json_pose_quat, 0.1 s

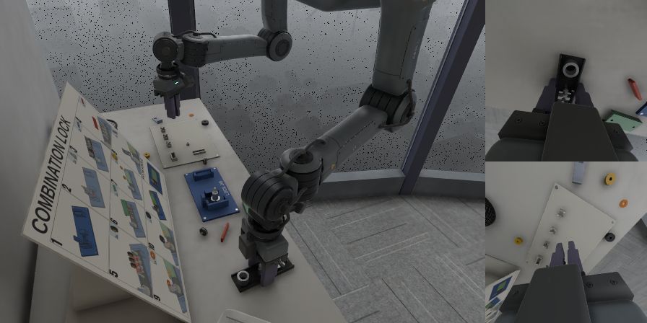R 345 -245 90, 0 0 -100, -78 -62 0, 11. L 298 336 12, 0 0 -100, 10 -99 0, 40. Base. Camera 494 698 595, -31 -74 -60, -93 37 2
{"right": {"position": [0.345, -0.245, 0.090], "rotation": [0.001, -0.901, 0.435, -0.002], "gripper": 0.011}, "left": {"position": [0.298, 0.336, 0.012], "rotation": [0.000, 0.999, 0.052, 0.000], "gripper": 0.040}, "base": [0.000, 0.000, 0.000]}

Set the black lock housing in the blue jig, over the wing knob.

{"left": {"position": [0.298, 0.336, 0.026], "gripper": 0.034}}
